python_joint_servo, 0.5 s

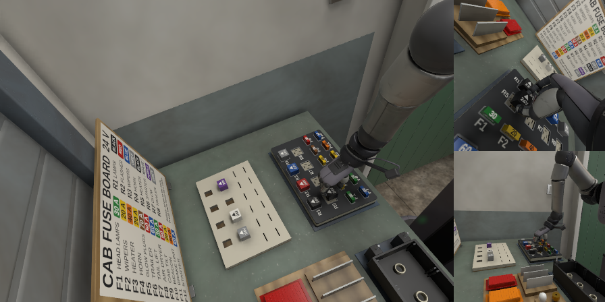R joints 129 -10 -12 142 -15 50 20, 368 -186 71, -1 0 -100, 100 -1 0, 14, tips 13 21 104, 13 57 105, 6 38 54, -9 35 48. Torso joints 826. Base. Camera 643 93 737, -7 -64 -77, -92 33 -19
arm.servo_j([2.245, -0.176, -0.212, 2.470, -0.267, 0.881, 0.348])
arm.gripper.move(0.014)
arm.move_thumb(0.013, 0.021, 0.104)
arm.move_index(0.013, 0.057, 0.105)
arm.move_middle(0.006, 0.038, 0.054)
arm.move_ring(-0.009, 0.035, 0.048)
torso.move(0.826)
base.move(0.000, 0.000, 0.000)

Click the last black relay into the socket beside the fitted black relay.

arm.servo_j([2.199, -0.177, -0.206, 2.454, -0.239, 0.912, 0.342])
arm.gripper.move(0.000)
arm.move_thumb(0.014, 0.029, 0.103)
arm.move_index(0.014, 0.049, 0.103)
arm.move_ring(-0.009, 0.035, 0.049)
